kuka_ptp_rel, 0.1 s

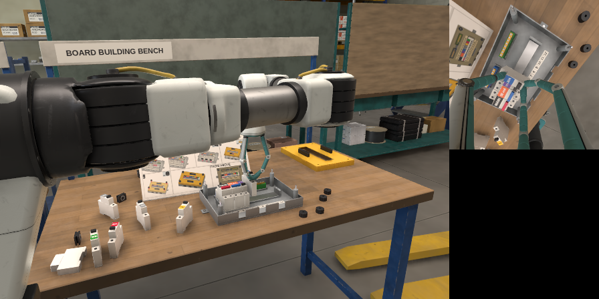R joints 83 84 -83 77 -91 89 -7, 457 -603 107, 0 -1 -100, -100 0 0, 28, tips 0 -51 201, 6 1 199, -5 1 199. Torso joints 379. Base. Camera -373 -204 497, 89 -33 -30, -35 -93 -3

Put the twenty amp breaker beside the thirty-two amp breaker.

GRIP(33.0)
